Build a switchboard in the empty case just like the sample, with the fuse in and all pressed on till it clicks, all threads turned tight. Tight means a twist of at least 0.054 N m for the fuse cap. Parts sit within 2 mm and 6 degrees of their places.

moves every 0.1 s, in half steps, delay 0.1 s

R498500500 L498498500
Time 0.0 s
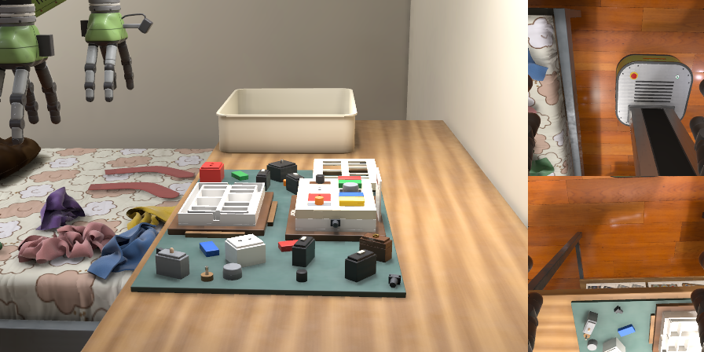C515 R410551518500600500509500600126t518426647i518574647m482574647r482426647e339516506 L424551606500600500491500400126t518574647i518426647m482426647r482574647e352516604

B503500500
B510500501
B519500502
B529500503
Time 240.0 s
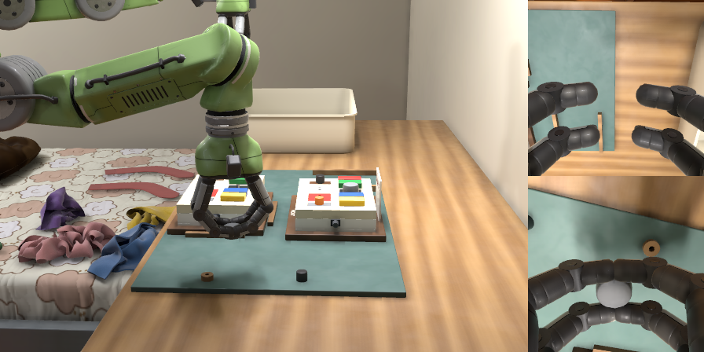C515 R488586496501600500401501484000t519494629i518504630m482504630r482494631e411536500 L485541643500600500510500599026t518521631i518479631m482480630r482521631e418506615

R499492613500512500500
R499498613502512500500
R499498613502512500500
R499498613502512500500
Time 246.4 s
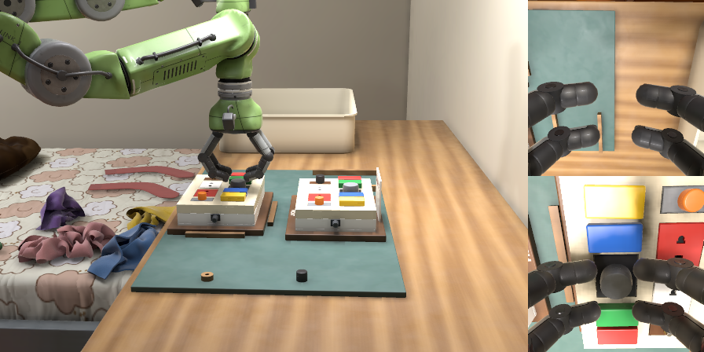C515 R488585560500600501400500507025t518479631i518520631m482520631r482480631e420532523 L485541643500600500510500599026t518521631i518479631m482480630r482521631e418506615

R529492400506470501500
R528500396506466501500
R530500396506466501500
R531498398506468501500
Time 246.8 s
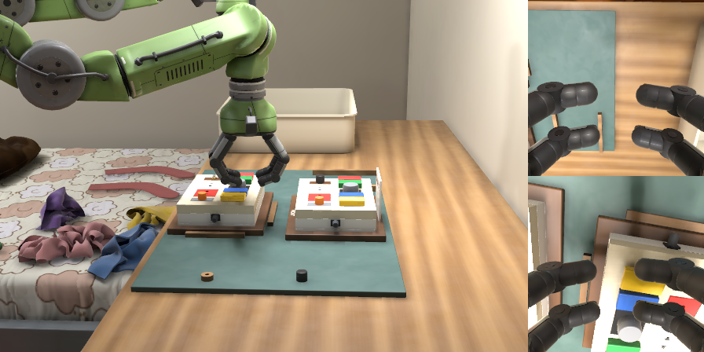C515 R494583541499600505401500486025t518479631i518521631m482521631r482479631e421532515 L485541643500600500510500599026t518521631i518479631m482480630r482521631e418506615

R530498396506468501500
R528498396506466501500
R528498396506466501500
R531498398506468501500
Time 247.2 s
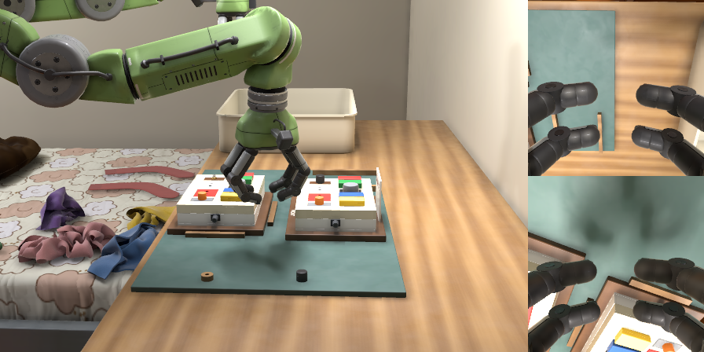C515 R501583519496599510407500463025t518479631i518521631m482521631r482479631e427529506 L485541643500600500510500599026t518521631i518479631m482480630r482521631e418506615

R531500400504468504500
R528508406504470504500
R523520419504474502500
R512540448502484500500
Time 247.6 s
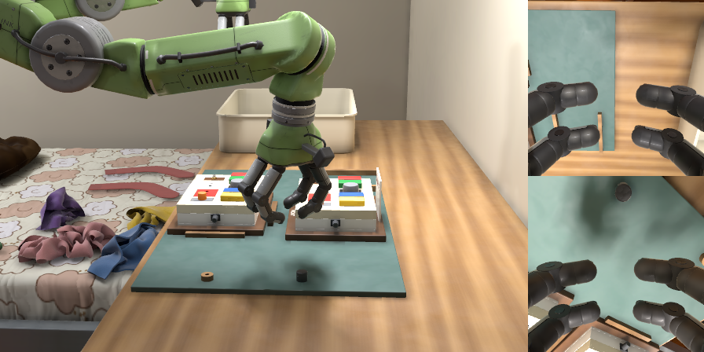C515 R508584499490599513418500442025t518479631i518521631m482521631r482479631e436522497 L485541643500600500510500599026t518521631i518479631m482480630r482521631e418506615

R503554477
R498552496500498498500
R498538502
R498520502
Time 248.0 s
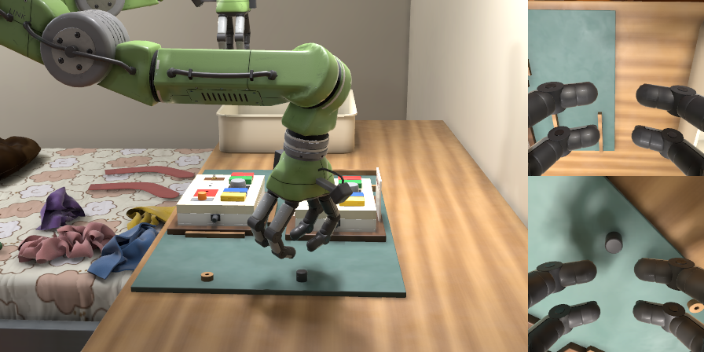C515 R510594492488598514423500436025t518479631i518521631m482521631r482479631e441520494 L485541643500600500510500599026t518521631i518479631m482480630r482521631e418506615

hold
R496500500
R496500500
hold
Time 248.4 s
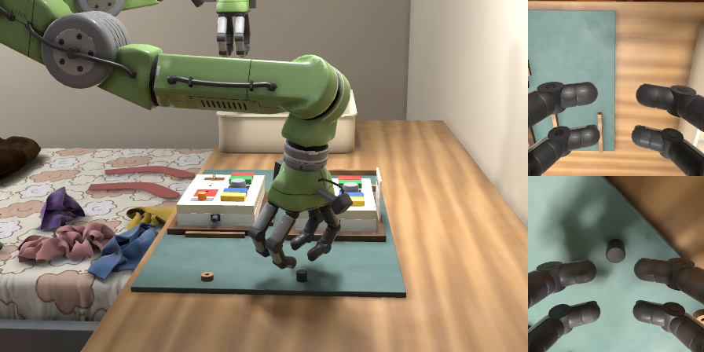C515 R510597492489598514423500436025t518479631i518521631m482521631r482479631e441521494 L485541643500600500510500599026t518521631i518479631m482480630r482521631e418506615

R500504498498500500500
R500512498
R498518498
R498520498
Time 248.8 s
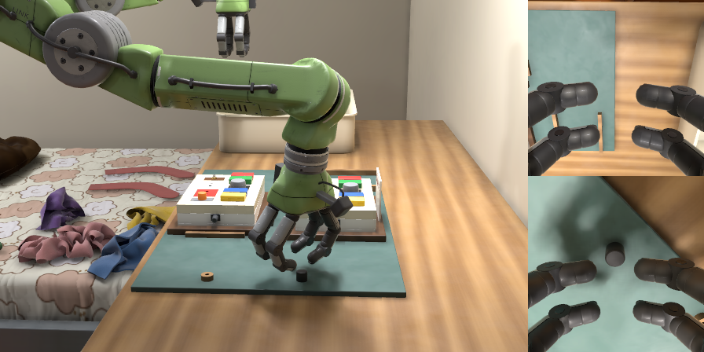C515 R510598492489599513423500436025t518479631i518521631m482521631r482479631e442520494 L485541643500600500510500599026t518521631i518479631m482480630r482521631e418506615

R498518498
R498514500
R498504500
hold
